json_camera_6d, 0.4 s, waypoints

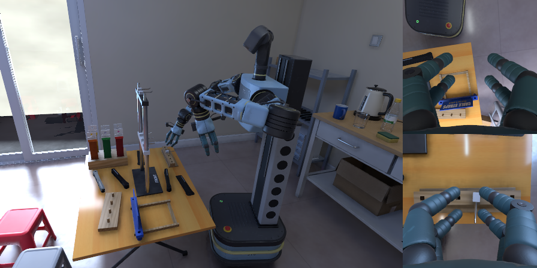R -216 61 1638, -49 85 20, -34 -40 85, 25, tips 19 -20 131, 19 20 131, -19 20 131, -19 -20 131. L 35 53 957, 23 86 45, 19 41 -89, 46, tips 19 31 131, 19 -31 131, -19 -31 131, -19 31 131. Base. Camera 1303, 6 -91 -40
{"right": {"position": [-0.216, 0.061, 1.638], "rotation": [-0.803, -0.349, -0.484, -0.341, -0.397, 0.852], "gripper": 0.025, "thumb": [0.019, -0.020, 0.131], "index": [0.019, 0.020, 0.131], "middle": [-0.019, 0.020, 0.131], "ring": [-0.019, -0.020, 0.131]}, "left": {"position": [0.035, 0.053, 0.957], "rotation": [0.953, -0.296, 0.072, 0.194, 0.408, -0.892], "gripper": 0.046, "thumb": [0.019, 0.031, 0.131], "index": [0.019, -0.031, 0.131], "middle": [-0.019, -0.031, 0.131], "ring": [-0.019, 0.031, 0.131]}, "base": [0.000, 0.000, 0.000]}

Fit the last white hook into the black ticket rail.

{"right": {"position": [-0.215, 0.087, 1.669], "rotation": [-0.801, -0.352, -0.485, -0.339, -0.401, 0.851], "gripper": 0.025, "thumb": [0.019, -0.021, 0.131], "index": [0.019, 0.020, 0.131], "middle": [-0.019, 0.020, 0.131], "ring": [-0.019, -0.020, 0.131]}, "left": {"position": [0.035, 0.053, 0.957], "rotation": [0.952, -0.296, 0.071, 0.194, 0.407, -0.892], "gripper": 0.046, "thumb": [0.019, 0.031, 0.131], "index": [0.019, -0.031, 0.131], "middle": [-0.019, -0.032, 0.131], "ring": [-0.019, 0.031, 0.131]}, "base": [0.000, 0.000, 0.001]}
